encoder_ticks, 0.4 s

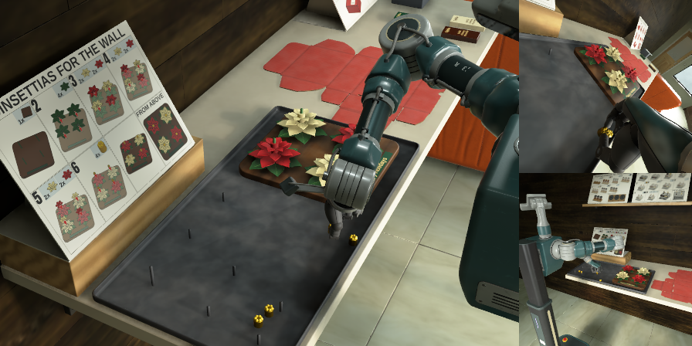R joints 90 38 -116 131 61 -107 163, 386 -155 64, 0 -1 -100, 39 -92 1, 4, tips 18 32 107, 18 59 108, 6 44 66, -10 40 58, -21 41 53. Torso joints 732. Base. Camera 32 806 955, 38 -71 -60, -88 -47 -1
3068,2481,728,3533,2744,832,3905,4,18,32,107,18,59,108,6,44,66,-10,40,58,-21,41,53,732,0,0,2048

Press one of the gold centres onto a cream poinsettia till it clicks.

3178,2661,702,3525,2721,896,3698,0,19,41,102,20,49,103,6,45,63,-11,42,56,-21,42,51,731,0,0,2048
